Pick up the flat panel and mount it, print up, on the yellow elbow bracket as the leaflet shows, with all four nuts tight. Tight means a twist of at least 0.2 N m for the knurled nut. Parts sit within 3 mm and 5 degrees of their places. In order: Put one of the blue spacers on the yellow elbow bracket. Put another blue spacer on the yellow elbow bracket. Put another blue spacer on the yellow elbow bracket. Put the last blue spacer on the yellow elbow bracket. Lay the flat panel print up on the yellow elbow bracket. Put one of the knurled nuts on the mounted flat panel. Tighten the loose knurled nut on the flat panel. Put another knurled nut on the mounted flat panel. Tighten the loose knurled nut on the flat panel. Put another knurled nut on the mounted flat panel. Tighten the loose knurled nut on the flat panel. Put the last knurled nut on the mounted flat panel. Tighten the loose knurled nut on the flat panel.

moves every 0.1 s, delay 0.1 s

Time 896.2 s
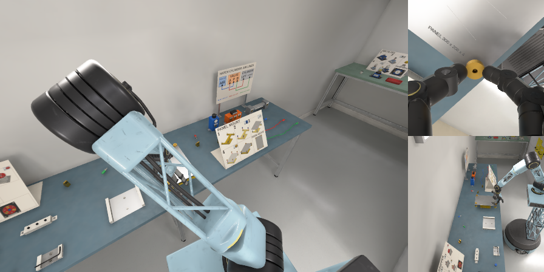C542 R453697375499600500591500458019t500476675i530598675m500519677r470597676e459534307

R502500501500502500500
hold
hold
Rt500509497i500499500
R502500501500498499500t500504499m500493498
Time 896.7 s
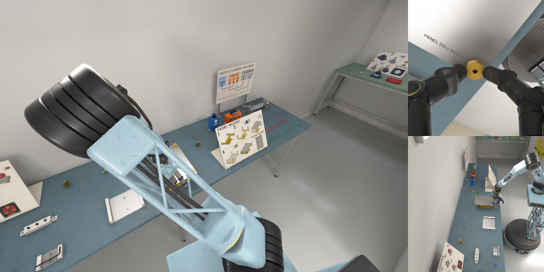C542 R453697375499600500589500454019t500476675i530598675m500519677r470597676e459534307

R502500501500496500500t500499500i500501500m500499500
R502500501500488500500i500501500m500501500
R502500501500478500500
R501501501500464500500t500499500m500501500
R500501500500453500500m500502500
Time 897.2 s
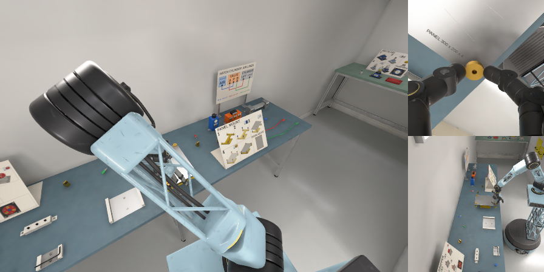C542 R453697375500600500597500475023t500474675i530599675m500520677r470597676e462532310

R500500500500447500500t500497500m500504500
R500499500500446500500
R500499500499445500500m500502500
R500500500499445500500i500512493m500502500r500512493
R499500501500444500500i500515491m500502500r500520488e519495517
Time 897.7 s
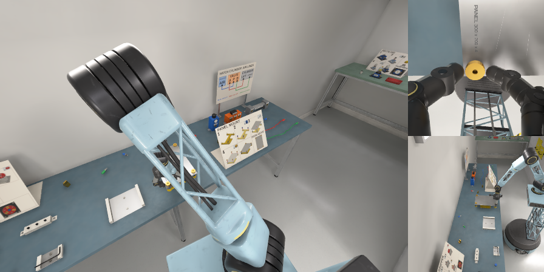C542 R454697375500600500576500565030t500471676i530599675m500524678r470597676e473528320

R499499500500442501500i500515490r500520487
R499499499499441501500i500512491m500502500r500513490
R500500500499442500500i500511491r500506495
R499500501500442500500i500509493r500509492
R499499499500441500500i500506495
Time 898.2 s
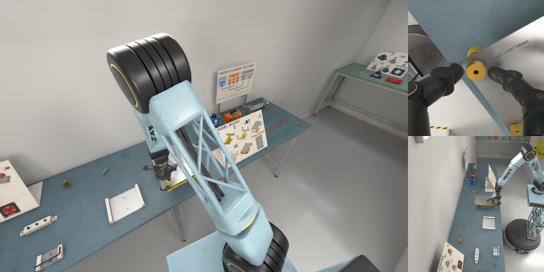C542 R453697375500600500481500598033t500471676i530620661m500527678r470617663e483526329

R500499500499441501500r500505496
R500500500499442501500r500505496
R499500500500442500500r500503497
R499500499500441500500e516501515
R500500499500441500500r500502498
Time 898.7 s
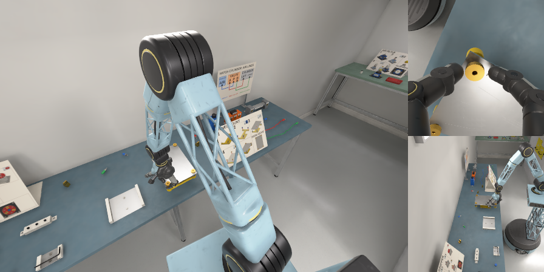C542 R453697375500600500409500541033t500471676i530624657m500527678r470623658e492525336

R501500500500442500500
R501500499500442500500
R500500499499442500500
R500500499499442501500
R500500500500443501500
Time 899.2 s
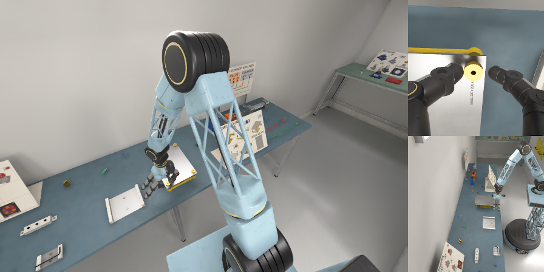C542 R453697375501600500427500432033t500471676i530624657m500527678r470623659e504527348

R501500499500444501500
R500500499500444500500
R500500500500449500500
R500500500500459501500
R500499500500472501500
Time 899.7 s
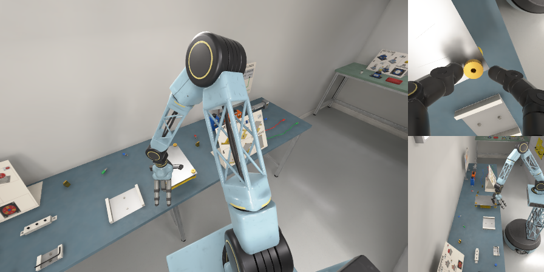C542 R453697375500600500509500400033t500471676i530624657m500527678r470623659e513530355

R501500500500486500500
hold
hold
hold
Rt500502500m500498500r500502498
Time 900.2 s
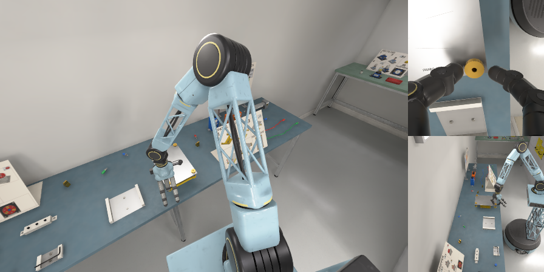C542 R453697375500600500534500406033t500471676i530624657m500527678r470623659e516532358

R500500500500501500500t500504500m500496500
R500500500500502500500
R500500500500503500500t500504500m500496500
R500500500500505500500t500501500m500496500
R500500500500508500500m500500501
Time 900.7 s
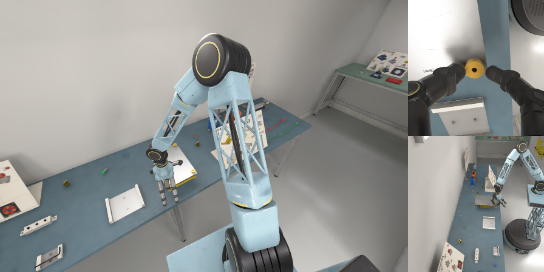C542 R453697375500600500531500405025t500474676i530624657m500523678r470622660e516532358

R500500500500516500500t500503499i500498502m500496499r500501499
R500500500500525500500t500507498i500494505m500491497r500498502
R500500499500538500500t500511497i500493506m500485494r500494505
R500500499500549500500i500492506r500492506
R501499499499556500500t500512496i500492506m500486495r500492506
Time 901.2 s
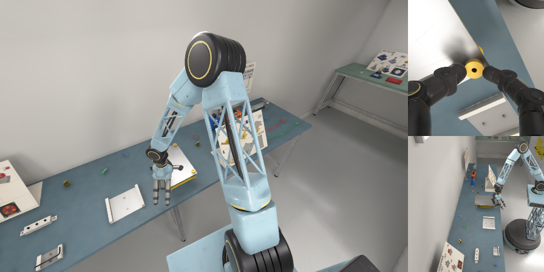C542 R453697375499600500476500403020t500475676i530618663m500519677r470615665e510529352

R501500499499558499500i500492506r500494504
R501500499499558499500i500492505r500498501
R501500498500558499500i500492505
R501500498500558500500i500492505
R501500498500558500500i500492505r500504497
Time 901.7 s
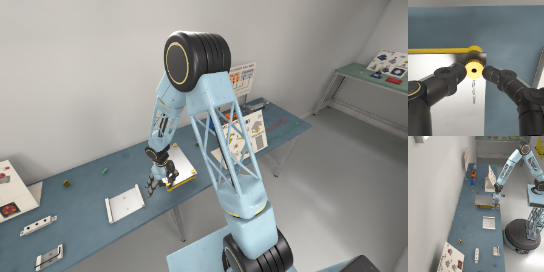C542 R453697375500600500407500462020t500475675i530607670m500519677r470604673e501527345

R501500498499558500500
R501500497499558499500
R500501497499558499500e476499480
R500501497500558499500
R499500498500558500500
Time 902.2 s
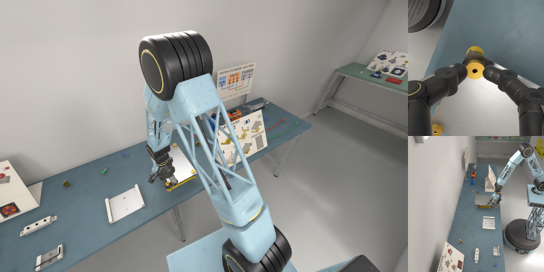C542 R453697376500600500428500569020t500476675i530600675m500520677r470602674e488526334

R499500498500558500500
R499501498500558500500
R499501498500558499500
R499501498500558499500
R499501499500558500500
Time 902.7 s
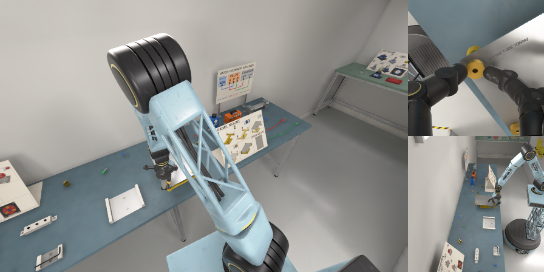C542 R454697375500600500524500597020t500477675i530600675m500520677r470602674e478527325

R499501499501558500500
R499501500501558500500
R499501500500558499500
R500501500500557500500
R500501500500555500500
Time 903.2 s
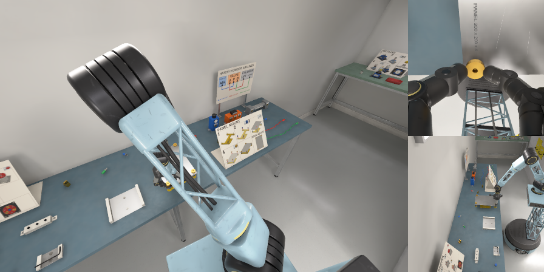C542 R454697375500600499592500538020t500477675i530600675m500520677r470602674e469529317

R500501501501553499500
R501501501500547499500
R501501501501538499500
R502501501501524500500
R502501501500510500500
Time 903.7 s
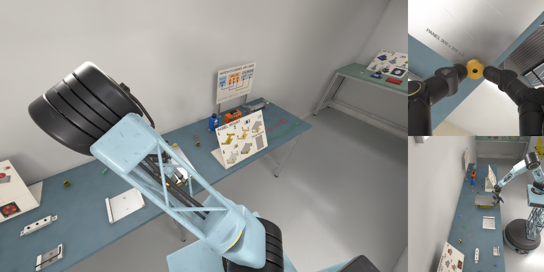C542 R453697375500600500591500458020t500476675i530600675m500520677r470602674e460534308

hold
hold
Rt500510497r500506497
Rt500505499m500493498r500503498
R502501501500497499500t500499500m500500501r500499500
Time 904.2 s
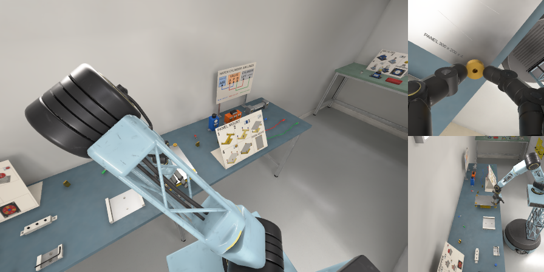C542 R453697375499600500589500454020t500476675i530600675m500520677r470605672e459534307

R502501501500488500500m500501500r500496503
R502501501500478500500r500499501
R502501501500464500500t500499499m500501499r500500501
R500501500500453500500t500499500i500503498m500503500r500502499
R500500500500447500500t500497500i500505497m500505500r500504498e518492517
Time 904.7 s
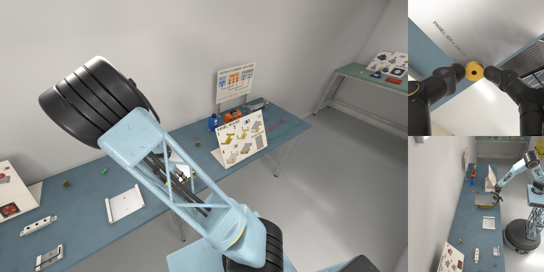C542 R454697375500600500600500501025t500473675i530600674m500522677r470603673e464531312

R500499500500446500500i500504498
R500499500499446500500
R499500500499445500500i500507495r500507495
R500500501500443500500i500512492m500501500r500512492
R499499500500442501500i500513491r500509493
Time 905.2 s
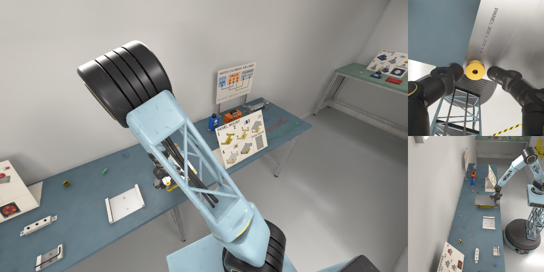C542 R453697375500600500553499585031t500471675i530610669m500526677r470608670e474528321

R499499500499442501500i500513490m500501501r500514489
R500500500499442500500i500509493
R499500500500441500500i500506495r500509492
R499499499500441500500i500503497r500505496
R500499500499441501500r500505496
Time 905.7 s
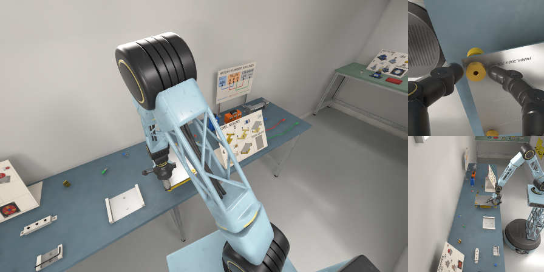C542 R453697375500600501451500587032t500471675i530623658m500527678r470617664e485526331

R500500500499442501500i500502498
R500500500500442500500i500504496r500505495
R499500499500442500500
R499500499500441500500r500504497
R500500500500441501500i500503497r500503497
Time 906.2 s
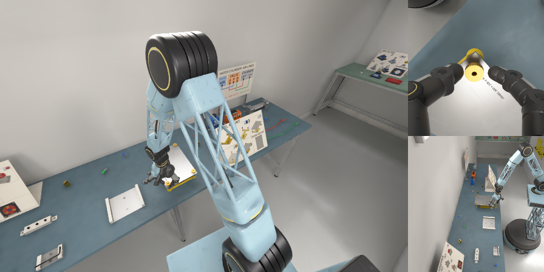C542 R453697375500600500400500499032t500471675i530622659m500527678r470621661e496526340

R501500499500442501500r500504496e520503517
R500500499500442500500i500503497
R500500499500442500500
R500500500500443500500
R501500500500444500500i500503497
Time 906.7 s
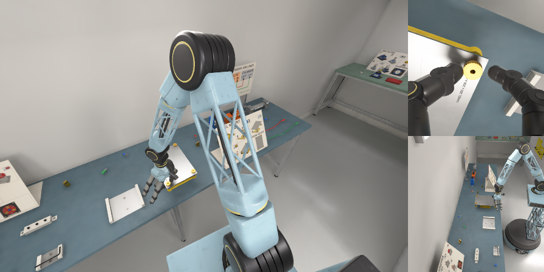C542 R453697375500600500452500412033t500470675i530621660m500527678r470625657e506528349

R501500500500444500500
R500500500500449501500
R501500500499459501500i500503497
R500500500500472500500
R500500500500486500500i500503497
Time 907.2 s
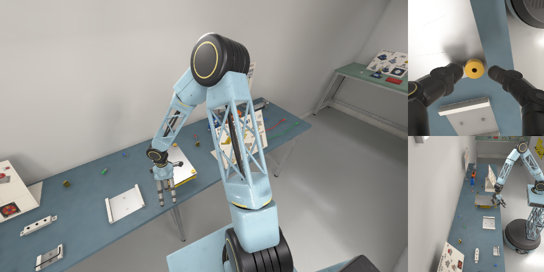C542 R453697375500600500527500404033t500470675i530619662m500527678r470625657e515531357

Ri500503497
Ri500503497
Ri500503497
Rt500502501i500507494m500497500
R500500499500501500500t500504501i500508493m500494500
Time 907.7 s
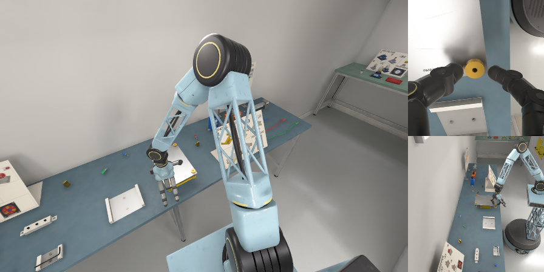C542 R453697375500600500534500406032t500471676i530617663m500526678r470625657e517532359

Rt500504500
R500500500500502500500t500506500m500495500
R500500500500503500500t500502499i500503497m500497499r500500501
R500500500500505500500t500505498i500501499m500493497r500496503
R500500500500510500500t500508497i500497502m500488495r500493506
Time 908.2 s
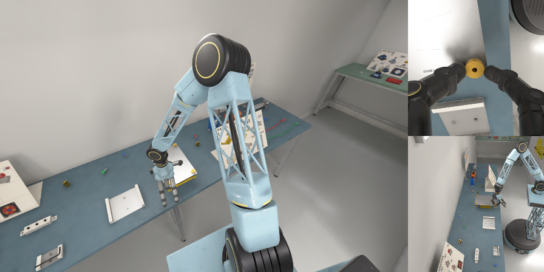C542 R453697375500600500531500405023t500474676i530621660m500520678r470625656e516532358

R500500500500519500500t500510497i500494505m500486495r500490508
R500499500500530500500t500510497i500493505m500486495r500493505
R501499499500542499500t500511496i500495504m500485494r500496503
R501500499499551499500i500495503r500499501
R501500499499556500500i500494504r500501500
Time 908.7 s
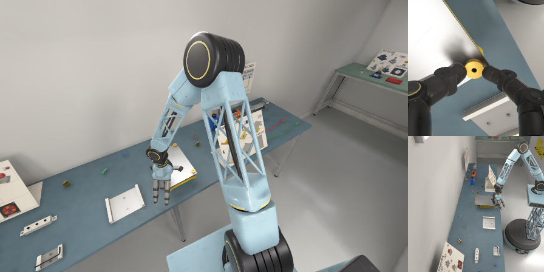C542 R453697375500600500470500404020t500475676i530611668m500518677r470608670e509529352

R501500499500558500500
R501500499500559499500i500494503m500487495
R501500498499558499500
R501500498499558500500
R501500498500558500500i500495503r500500499
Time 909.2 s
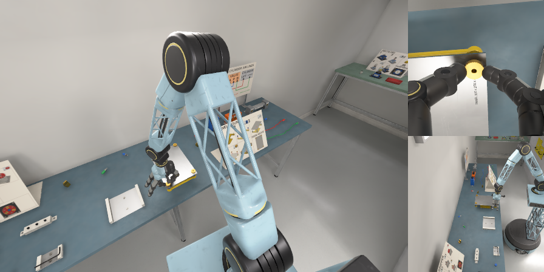C542 R453697375499600500403499478020t500475675i530603673m500519677r470608670e498526343

R501500498500558499500i500494503
R500500498499558499500
R500500498499559500500
R500500498500559500500i500497501m500486495r500505497
R500500497500558499500
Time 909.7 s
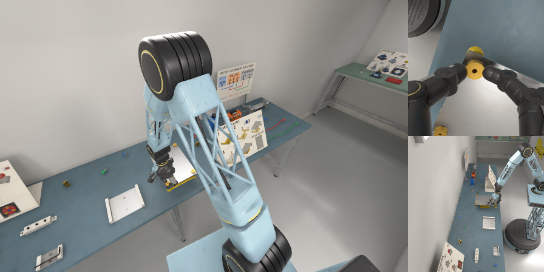C542 R453697376499600500425500566020t500476675i530597676m500519677r470602674e490526336

R499500498500558499500e475502478
R499500498500558500500
R499500498500558500500
R499501499500558500500
R499501499500558499500
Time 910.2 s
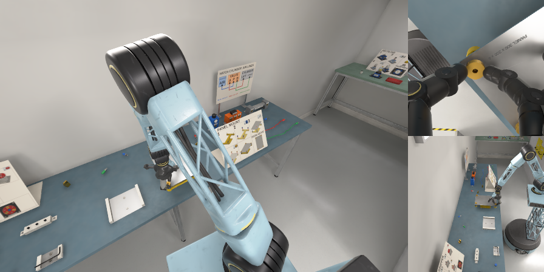C542 R454697375500600500530501595020t500476675i530594676m500520677r470608671e477527325

R499501499500558499500
R499501499501558500500
R500501500501557500500
R500501500500555500500
R500501500500554499500
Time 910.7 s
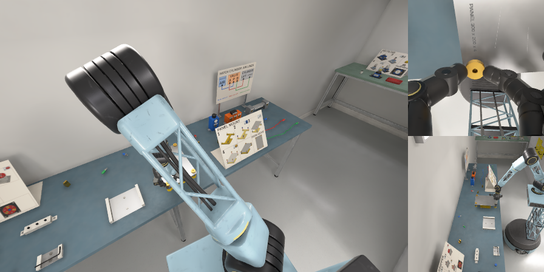C542 R454697375499600500597501523020t500476675i530594676m500519677r470608671e467530315

R500501500500553499500
R501501500501545499500
R501501501501534500500
R502501501500519500500
hold
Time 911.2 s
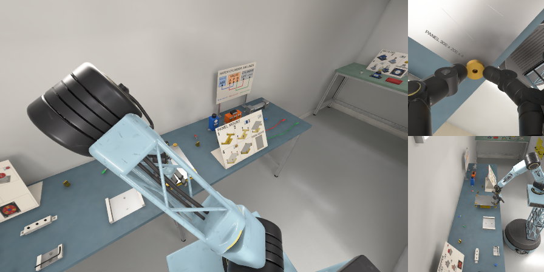C542 R453697375499600500590501457020t500476675i530594676m500519677r470608671e459534308

hold
hold
Rt500505498m500492497
R502501501500497500500t500501500m500499500
R502501501500488500500t500499500m500501500
R502501501500478500500
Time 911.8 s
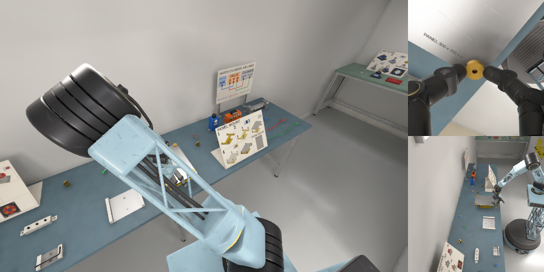C542 R453697375499600500592501460022t500475675i530594676m500520678r470608671e460534308

R501501501500464499500t500499500m500501500
R501500500500453500500m500501500e515493514
R500500500500447500500t500497500m500503500
R500499500500446500500m500503500
R500499500499446500500t500498499
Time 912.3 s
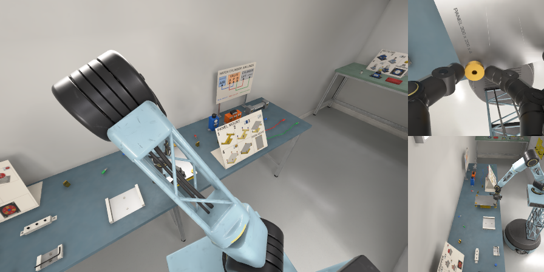C542 R454697375500600500595500530027t500472676i530594676m500522678r470608671e465531314

R499499500499445500500t500499500i500513494m500503500r500507495
R500500501500443500500t500501500i500517491m500503500
R499500501500442501500t500500501i500517490r500513490
R499499500499442501500i500514490r500509492
R499500500499442500500i500513490r500509492
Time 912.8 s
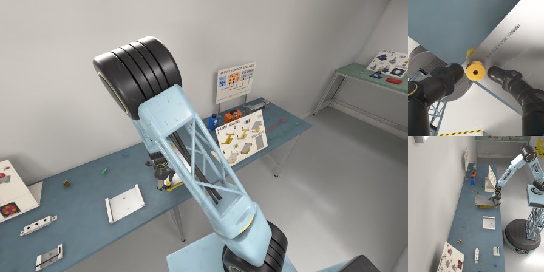C542 R453697375500600500513500599032t500471676i530614666m500526678r470618663e479527325

R499500499500441500500i500510492r500506495
R499500499500441500500i500507494r500505496
R500499500499442501500
R500499500499442500500
R500500500500441500500
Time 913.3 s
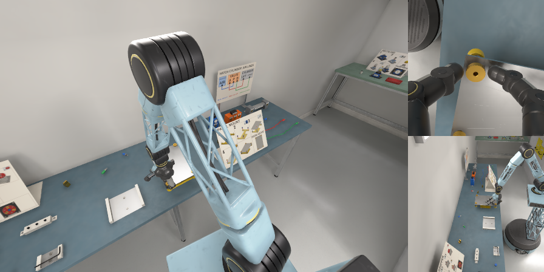C542 R453697375500600500426500568032t500471676i530624657m500526678r470625657e487526333

R499500499500441501500
R500500499499442501500
R501500500499442500500
R500500500500442500500
R500500499500442501500e519503516
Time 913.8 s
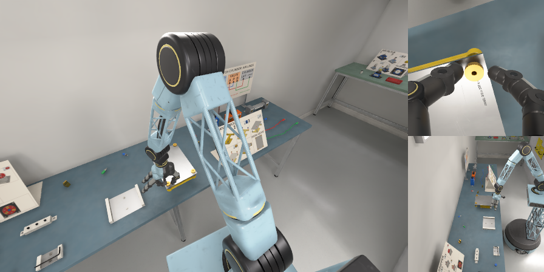C542 R453697375500600500405500468032t500471676i530625657m500526678r470625657e498526343

R501500499500442501500
R501500499500443500500
R500500500500444500500
R500500500500444500500
R500500500500448501500
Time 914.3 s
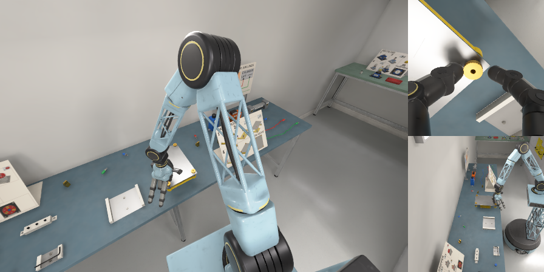C542 R453697375500600500480500402032t500471676i530625657m500527678r470625657e508529351

R500500500500459501500
R500500500500472501500
R500500500500486500500
hold
hold
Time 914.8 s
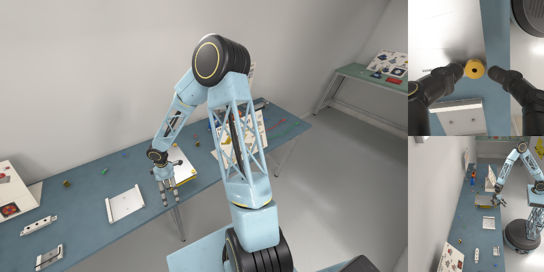C542 R453697375500600500535500406032t500471676i530625657m500527678r470625657e516532358

hold
R501500500500501500500t500503500m500498501
R501500499500502500500t500506500m500496501
R500500499500502500500m500495500
R500500500500502500500t500505500m500494500
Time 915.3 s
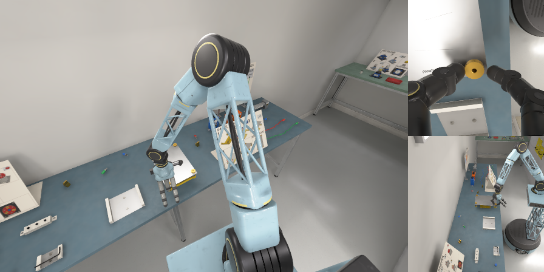C542 R453697375500600500533500406027t500474676i530625657m500524679r470625657e516532358

R500500500500504500500t500503498i500499501m500496498r500499501
R500500499500508500500t500506497i500493506m500491496r500496503
R500500499500516500500t500509496m500487494r500492507
R500499500500526500500t500511496i500492506m500487495r500492506
R500499500500539500500i500492506r500492506
